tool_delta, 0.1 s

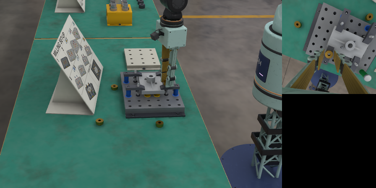R 136 804 1507, 0 100 0, -36 0 93, 38. Camera 904, 2 50 86, 100 -3 0

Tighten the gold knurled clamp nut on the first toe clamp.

R500500500500500461500
